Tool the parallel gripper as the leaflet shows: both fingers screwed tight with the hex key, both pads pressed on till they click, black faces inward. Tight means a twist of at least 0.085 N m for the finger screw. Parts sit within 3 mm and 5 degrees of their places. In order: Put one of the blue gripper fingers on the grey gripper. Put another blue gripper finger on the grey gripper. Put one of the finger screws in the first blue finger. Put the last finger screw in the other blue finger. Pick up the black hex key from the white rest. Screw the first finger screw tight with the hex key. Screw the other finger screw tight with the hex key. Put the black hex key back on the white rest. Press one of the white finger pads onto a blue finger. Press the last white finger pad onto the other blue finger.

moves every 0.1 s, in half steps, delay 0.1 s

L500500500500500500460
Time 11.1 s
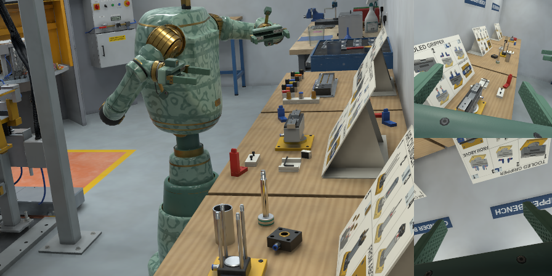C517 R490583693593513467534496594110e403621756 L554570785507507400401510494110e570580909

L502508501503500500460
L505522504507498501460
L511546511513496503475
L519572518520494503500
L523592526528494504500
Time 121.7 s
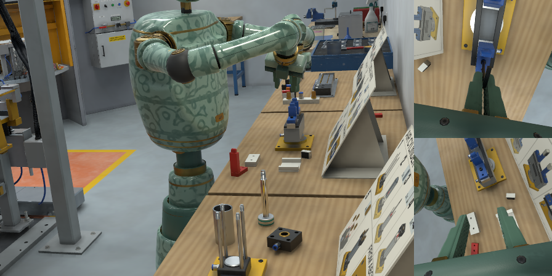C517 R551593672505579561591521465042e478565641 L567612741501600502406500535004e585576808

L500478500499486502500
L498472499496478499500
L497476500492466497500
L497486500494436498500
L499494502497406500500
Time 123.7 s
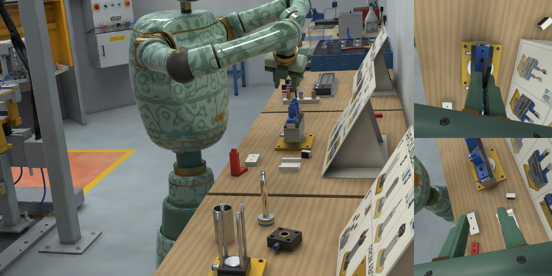C517 R551593672505579561591521465042e478565641 L567606741502600498595498468004e583540812

L499496502500392503500
L498496499498390503500
L498498499498398503500
L500500500499436502500
L500498500500476500500
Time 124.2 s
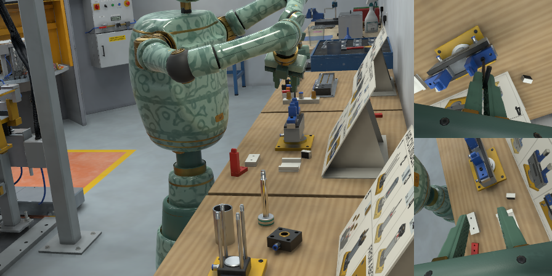C517 R551593672505579561591521465042e478565641 L567606741502600498583499555004e578529811

hold
hold
L500500500498462499500
L501500498497422498500
L500498497498408499500
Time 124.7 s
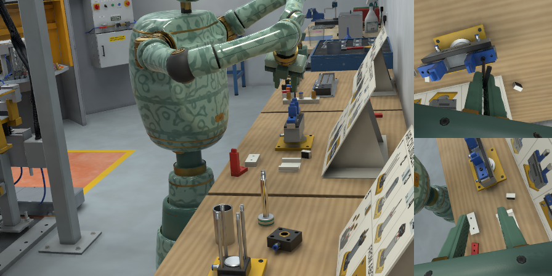C517 R551593672505579561591521465042e478565641 L567606741503600498563500578004e577527810

L498498499500408500500
L500498500500406500500e484480485
L500498503502414501500e498500493
L500498503502446501500
L499500502500480500500e504506501
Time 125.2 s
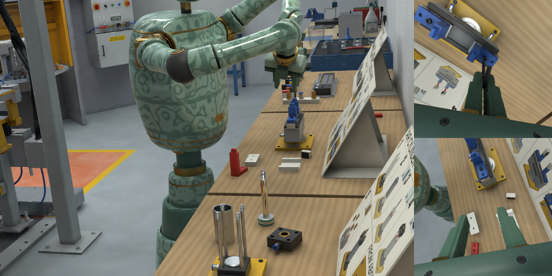C517 R551593672505579561591521465042e478565641 L567606741504600501483500599004e572520806

hold
hold
L500508503500504500500
L499516504500506500500
L499518502
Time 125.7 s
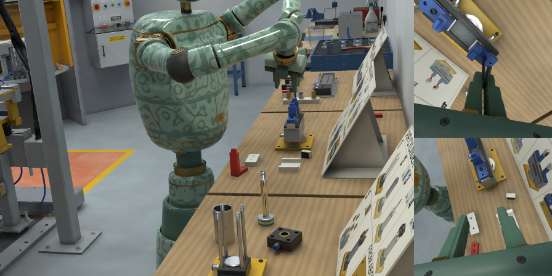C517 R551593672505579561591521465042e478565641 L567607741504600501475500597004e573521806

L497516500500502500500
L499514502
L499512502500508500500
L499506502498546499500
L499502502498586499500
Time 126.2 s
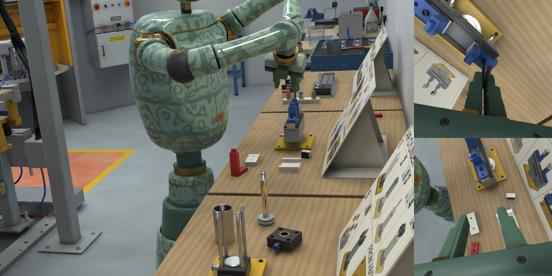C517 R551593672505579561591521465042e478565641 L567611741504600501479500598004e574524806

L499502502500606500500
L499502502502610501500
L498502503500612500500
L498502503501612498500
L499502504501610498500
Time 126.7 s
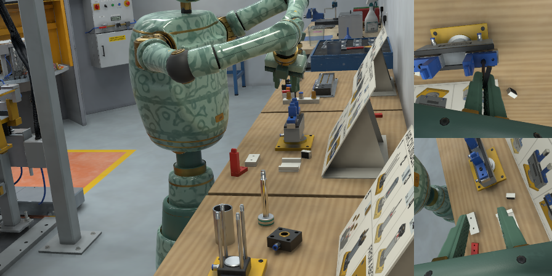C517 R551593672505579561591521465042e478565641 L567611741504600496565500576004e581535811

L499502504501610498500
L499502504501610498500
L500502503501610498500
L500502503501610498500
L500502503501612498500
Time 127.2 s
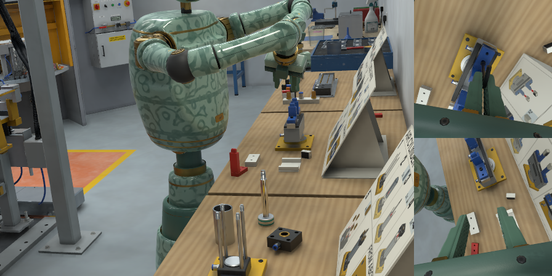C517 R551593672505579561591521465042e478565641 L567611741500600495599500484004e584546814

L500502503501612498500
L500502503501610498500
L500502503500610500500
L499502502500612500500
L499502502500612500500
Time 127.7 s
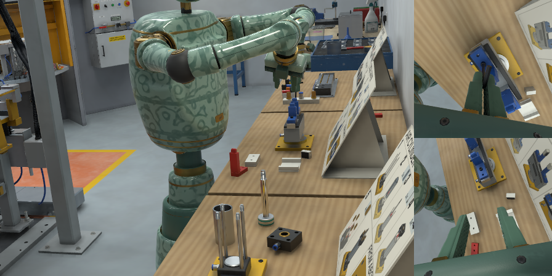C517 R551593672505579561591521465042e478565641 L567612741496600498538499408004e586556814

L498500503500610500500
L498500503500612500500
L498502503500612500500
L498502503500612500500
L496502505501610498500
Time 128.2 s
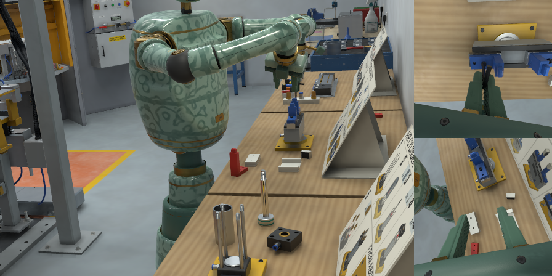C517 R551593672505579561591521465042e478565641 L568612741497600501440499420004e586565811

L499502504503610500500e495540484
L500502503503612500500
L500502503500612500500
L500502503500604500500e496520495
L499502502500564500500
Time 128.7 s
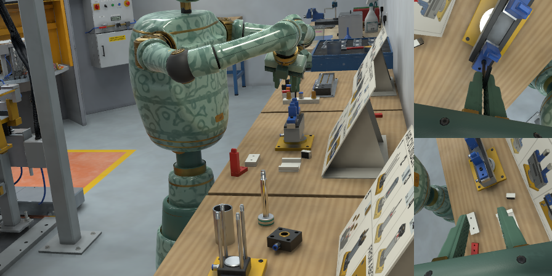C517 R551593672505579561591521465042e478565641 L567612741501600504400500509004e585574808

L499500502500524500500
hold
L499500502
L499498502
L499488502502494501500
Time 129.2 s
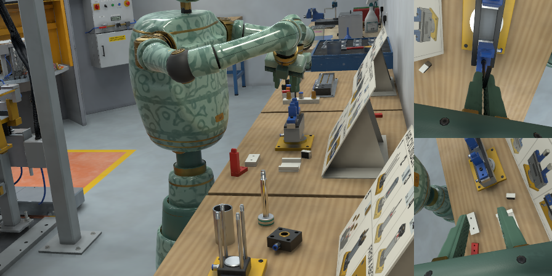C517 R551593672505579561591521465042e478565641 L568612741502600503407500537004e585575808

L498478499500486500500
L498472499492478497500
L497476500485466496500
L499484502487436497500
L499494502494408501500
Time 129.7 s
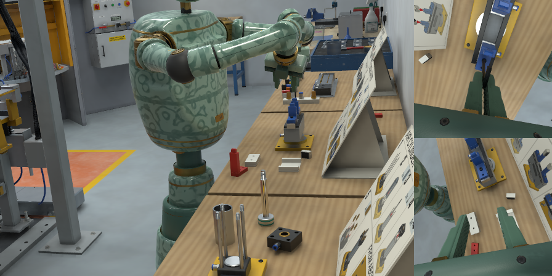C517 R551593672505579561591521465042e478565641 L567607741503600497401503515004e586571809

L498498499498394503500
L498498499498390503500
L499498502498390503500
L500498503496390505500
L500498500496392505500
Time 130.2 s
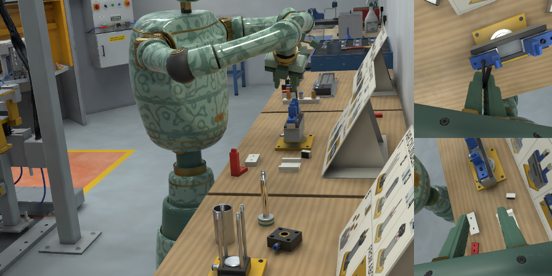C517 R551593672505579561591521465042e478565641 L567606741503600497433500426004e586561812

L500498500498390503500
L500498500498390503500
L497498500498392503500e496470502
L499498502498390503500
L500500500498390503500
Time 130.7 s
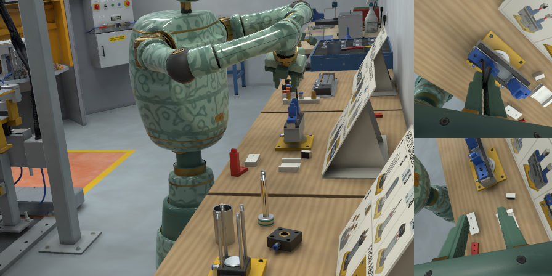C517 R551593672505579561591521465042e478565641 L567606741503600497528496404004e585551813

L500498500496390505500
L500498500496392505500
L499498502496390505500
L499498502498390503500
L498498499498390503500
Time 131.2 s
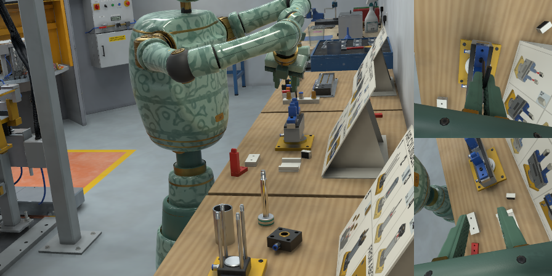C517 R551593672505579561591521465042e478565641 L567607741503600496597496475004e583541813

L498498499496390505500
L500498500496392505500
L499498502496398505500
L499498502498436503500
hold
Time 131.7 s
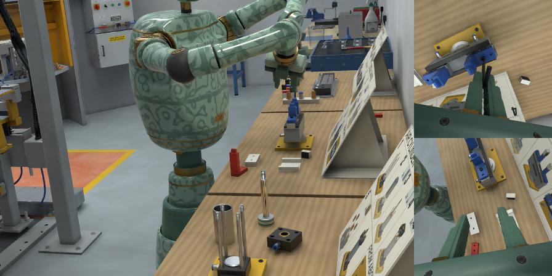C517 R551593672505579561591521465042e478565641 L567606741503600497576500565004e579530812

hold
L500498500500500500500
hold
L498500499500494500500
L498500499500462500500
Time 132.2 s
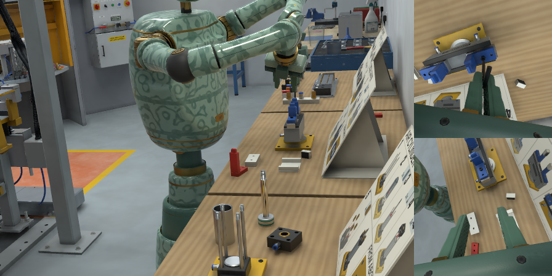C517 R551593672505579561591521465042e478565641 L567606741503600497573500569004e578529812

L501498498500426500500
L501498498500410500500
L500498500500408500500
L500498500499408502500e479474484
L499498502500414503500e484482488
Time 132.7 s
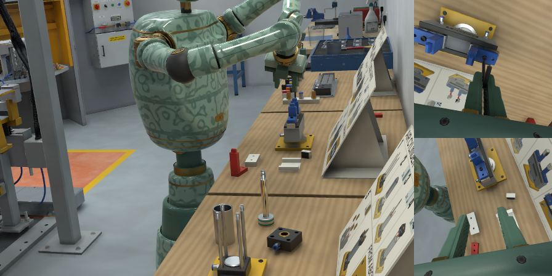C517 R551593672505579561591521465042e478565641 L567607741505600499511500599004e574522808

L500498503502446501500
L500498500500480500500
hold
hold
L499508504500504500500
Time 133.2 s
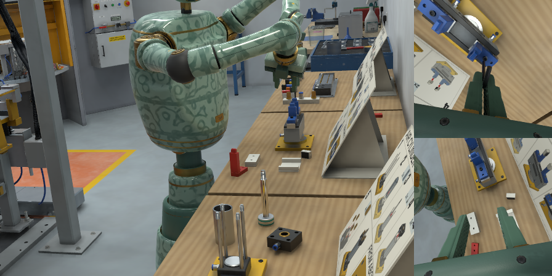C517 R551593672505579561591521465042e478565641 L567606741504600501478500597004e571519806

L499516504500506500500
L499520504
L499516502
L499512502
L499510502500508500500
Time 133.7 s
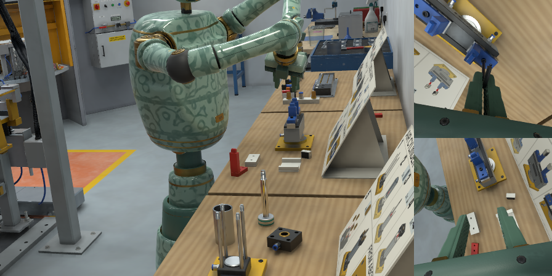C517 R551593672505579561591521465042e478565641 L567611741504600501480500598004e573521805

L499508502498546499500
L499502502498588499500
L499502502500608500500
L499502502501612498500
L498502503501612498500
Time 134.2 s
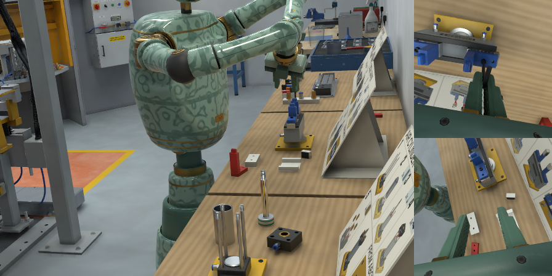C517 R551593672505579561591521465042e478565641 L567611741504600497543501590004e577528809

L499504504501610498500
L499504504501610498500
L499504504503612500500
L501504506503612500500
L502504504501612498500
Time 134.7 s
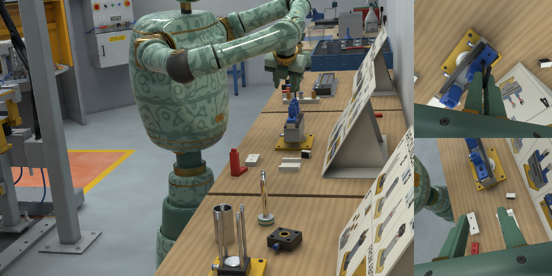C517 R551593672505579561591521465042e478565641 L567611741500600495600500510004e583540814

L500504503500612497500
L500504503500610497500
L500504503501610498500
L500504503501612498500
L499504502501612498500
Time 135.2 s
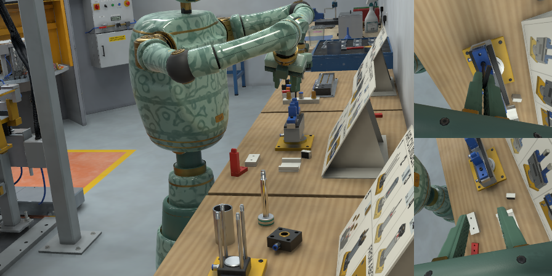C517 R551593672505579561591521465042e478565641 L567612741496600497560500420004e585551815

L499504502500614500500
L498504503500612500500
L498504503500612500500
L498504503500612500500
L498504503502606501500
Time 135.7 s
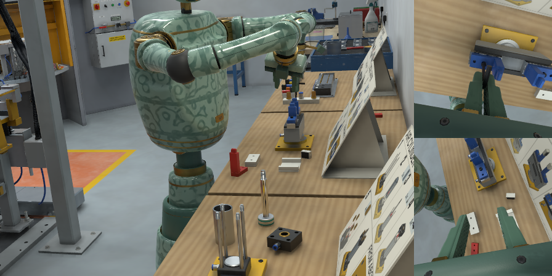C517 R551593672505579561591521465042e478565641 L568611741496600500461499408004e586560812

L498504506503582500500
L498502506503552500500
L499492504503520500500
L500482503501496498500
L499476502499480492500
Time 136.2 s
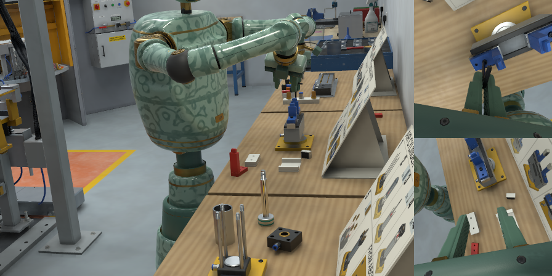C517 R551593672505579561591521465042e478565641 L568610741498600503421500438004e586565810

L497478500495466486500
L498484499496436489500
L500492500496406495500
L500498500496394499500
L500500500496392499500
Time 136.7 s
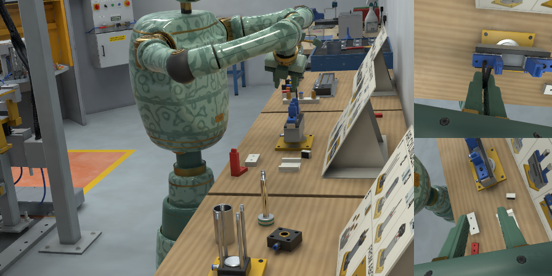C517 R551593672505579561591521465042e478565641 L567607741504600501468502405004e586555811

L499498502496390499500
L497496500496390499500e493466499
L498498499496390499500
L500500500497392500500
L500498500496392499500
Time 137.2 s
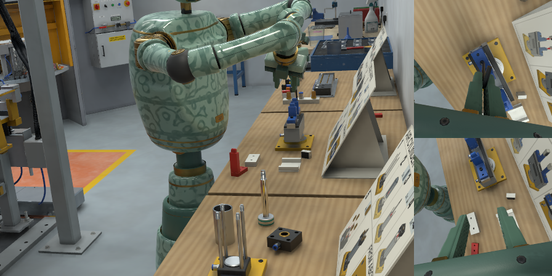C517 R551593672505579561591521465042e478566641 L567607741505600501564498423004e584545811

L499498502496390499500
L499498502494390501500
L500498500494392501500
L500498500497390500500
L500498500497390500500
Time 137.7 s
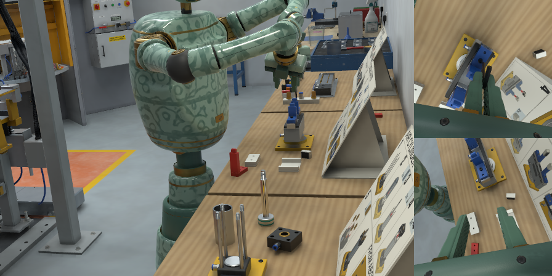C517 R551593672505579561591521465042e478566641 L568607741505600501599495515004e580535811

L498498499496392499500
L498498499496392499500
L499498502494390501500
L500496500494390501500
L499498502496392499500e486478495
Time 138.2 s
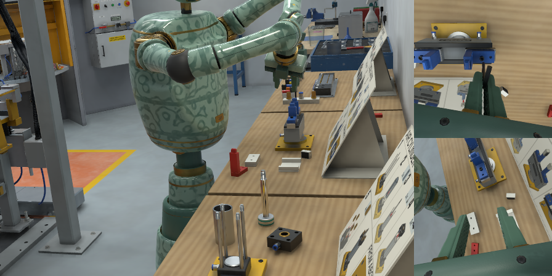C517 R551593672505579561591521465042e478566641 L567607741504600501539498592004e574524808

L500498500496398499500e498496499
L500498500497436500500
hold
L499500502
hold
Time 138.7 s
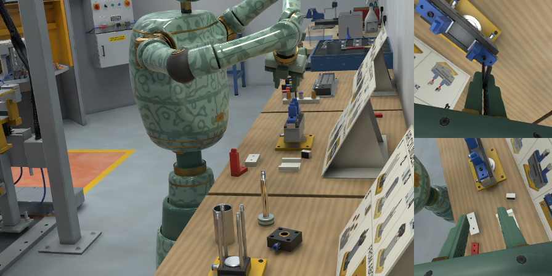C517 R551593672505579561591521465042e478565641 L568607741504600501481500598004e572521807

L499500502500494500500
L499498502498460503500
L498498499496432505500
L498498499499448504500
hold
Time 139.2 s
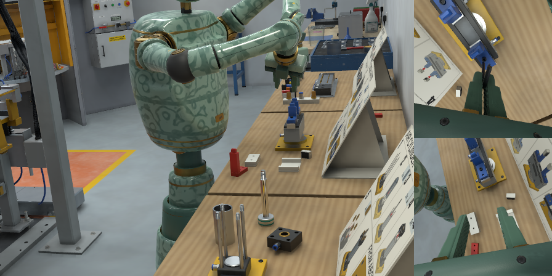C517 R551593672505579561591521465042e478565641 L567607741502600500451501587004e571518806

hold
hold
L499508502
L496518502
L499520502
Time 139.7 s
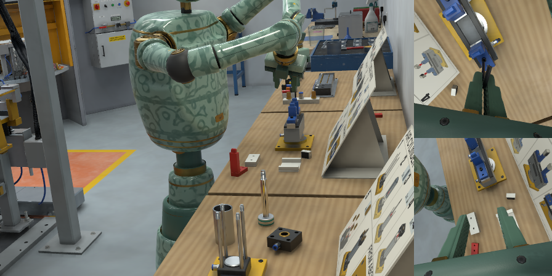C517 R551593672505579561591521465042e478565641 L567608741502600501448500585004e570518805

L499516502
L499512502
L499510502498506499500
L500506500498544499500
L500502500500588500500
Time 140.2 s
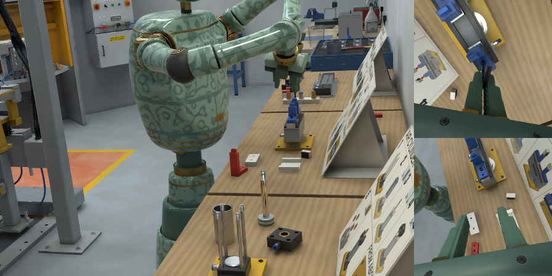C517 R551593672505579561591521465042e478565641 L567612742502600500453501588004e572520804

L497502500500606500500
L497502500500610500500
L497502500500610500500
L498502503500612500500
L498504503500612500500
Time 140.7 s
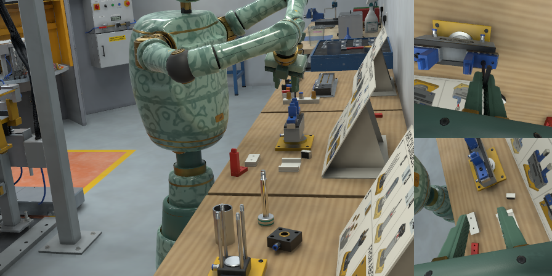C517 R551593672505579561591521465042e478565641 L567612741502600499548500588004e578530809

L498504503500610500500
L498502503503612500500
L498502503501612498500
L498502503501612498500
L498502503500610500500
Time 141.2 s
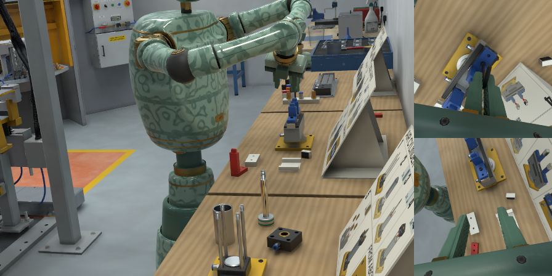C517 R551593672505579561591521465042e478565641 L567612741501600498600500503004e583542812

L499500502500610500500
L498502503500612500500
L496502502500610500500
L496502502500610500500
L496502502502612501500
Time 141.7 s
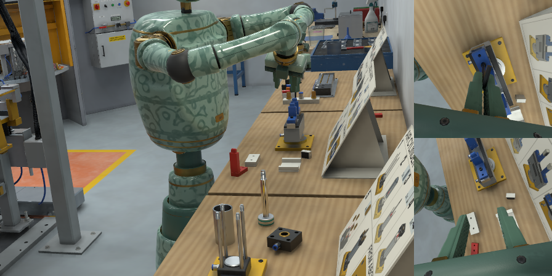C517 R551593672505579561591521465042e478565641 L567612741500600498563499422004e586552813

L496500505502612501500
L496500505502612501500
L496500505502606501500
L496500505502580501500
L496498505502550501500
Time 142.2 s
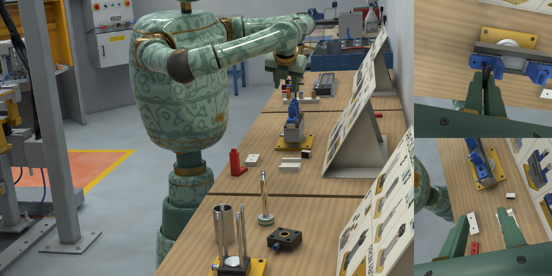C517 R551593672505579561591521465042e478565641 L567612741499600500459499409005e586562812

L496490505503518500500
L498478503503496500500
L499472502501480498500
L501476498499464494500
L501486498501434496500
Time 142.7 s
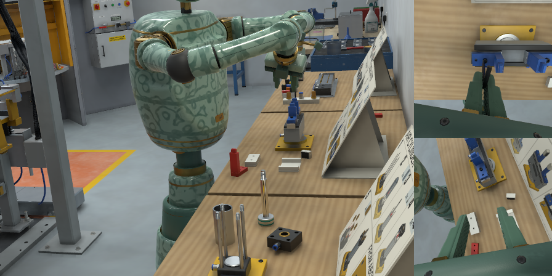C517 R551593672505579561591521465042e478565641 L567608742500600500455500411004e586560812

L500494500498406499500e498470503
L499498502498394499500
L499498502500392500500
L498498499499392502500
L498498499499390502500
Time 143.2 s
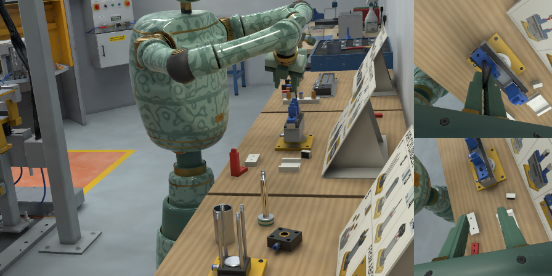C517 R551593672505579561591521465042e478565641 L567607742501600501542500409004e585551812

L500498500500390500500
L500498500500390500500
L500498500498392499500
L499498502498390499500
L499498502499390502500
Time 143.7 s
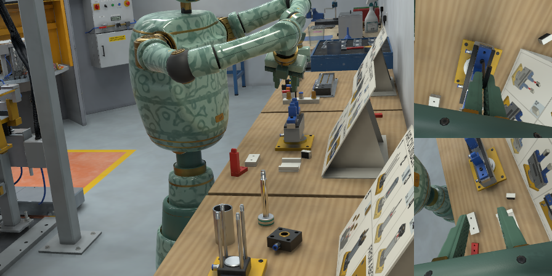C517 R551593672505579561591521465042e478565641 L567607741502600500599498488004e582540811

L500498500499390502500
L500498500500392500500
L500498500500392500500
L498498499497390500500
L500498500497390500500
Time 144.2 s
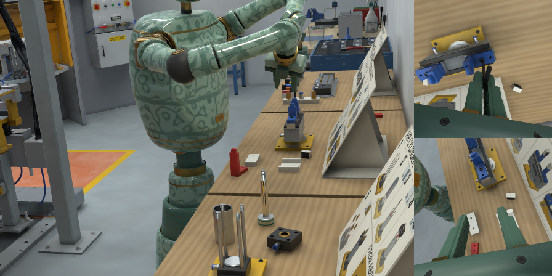C517 R551593672505579561591521465042e478565641 L567607741501600501561499579004e578529809

L499498502499390502500
L499496502500390500500e483474492
L500496500500392500500
L500498500497398500500
L500500500497436500500
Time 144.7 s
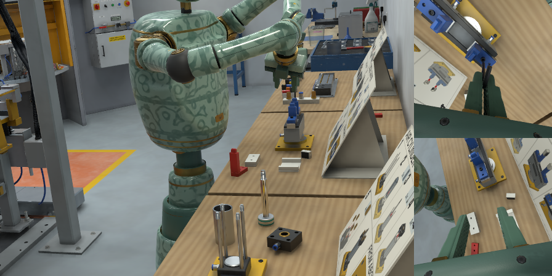C517 R551593672505579561591521465042e478565641 L567607741501600501465500594004e572520807

L499498502500478500500
hold
hold
L498508499500500500500
L497518500500498500500
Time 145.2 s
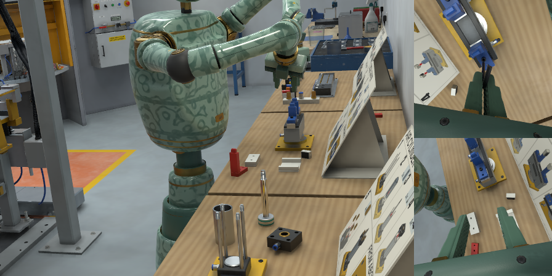C517 R551593672505579561591521465042e478565641 L567607742501600500448500585004e570517806

L499520502
L499516502
L499514502
L500512500498508499500
L500506500498546499500
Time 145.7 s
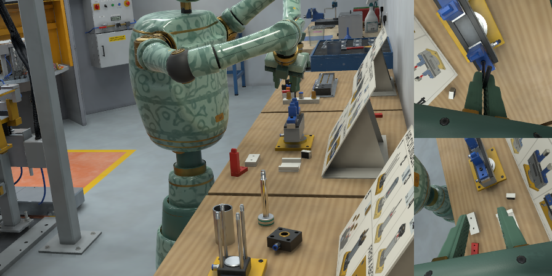C517 R551593672505579561591521465042e478565641 L567612742501600500448500585004e571519804

L499502502500586500500
L499502502500608500500
L497502500500610500500
L497502500500610500500
L496502502500612500500
